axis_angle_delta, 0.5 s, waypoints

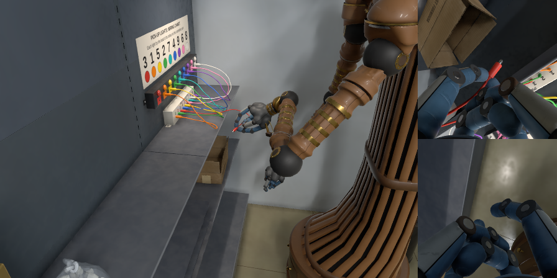R 442 -324 381, 30 -2 -95, -82 50 -27, 0, tips 0 28 137, 20 1 179, 0 -25 92, -20 0 178. L 591 -45 954, 82 -9 -57, 10 99 -2, 0, tips 0 -27 136, 11 0 178, 0 24 92, -10 -1 178. Base. Camera 379 1309 1641, 23 -85 -48, -97 -23 -5

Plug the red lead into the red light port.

right position: 0.0 0.0 0.0; rotation: -0.82 0.57 0.06 0.2; thumb: 0.0 0.7 -1.5; index: 0.0 -0.1 0.0; middle: 0.0 0.1 1.2; ring: 0.0 0.0 0.0
left position: 1.5 1.7 7.3; rotation: 0.75 -0.09 -0.66 21.1; thumb: 0.0 -0.6 -1.4; index: -1.5 -0.1 -0.9; middle: 0.0 -0.2 1.2; ring: 1.5 0.1 -0.9
base: 0.0 0.0 0.0
